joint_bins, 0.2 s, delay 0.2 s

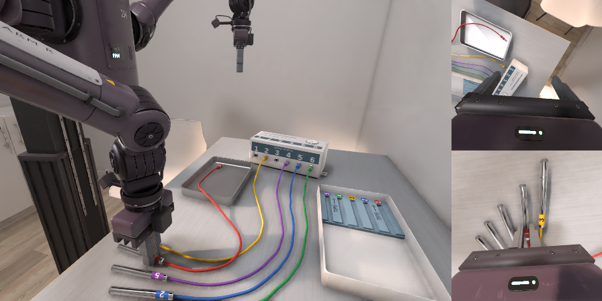R joints 86 79 -126 126 -57 -23 149, 280 -307 13, 0 0 -100, 31 95 0, 11. L joints -29 140 42 110 -74 39 146, 450 243 345, 0 0 -100, 0 100 0, 110. Torso joints 760. Camera 436 -639 366, -4 93 -36, 100 4 1

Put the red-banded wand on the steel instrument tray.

141 133 141 136 104 151 124 1 128 128 128 128 128 128 128 255 128
